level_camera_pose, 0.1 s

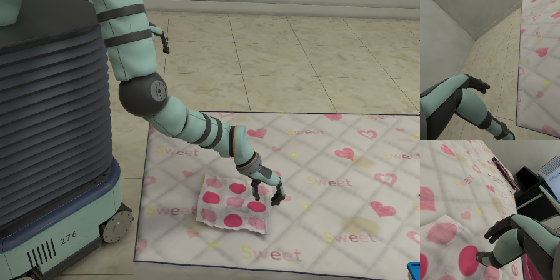R 186 765 784, 2 100 0, 98 -2 -21, 28, tips 13 19 104, 18 59 105, 3 60 106. L -139 561 1176, 0 100 0, -67 0 -74, 81, tips 13 10 103, 18 -89 104, 3 -89 105. Camera 812, 3 60 80, 100 -5 0
R546691446502600500598498479028t500500500i500500500m500500500 L465640544500600500433500426081t500500500i500500500m500500500

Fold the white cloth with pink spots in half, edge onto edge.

R546691446502600499598498479028m500501500
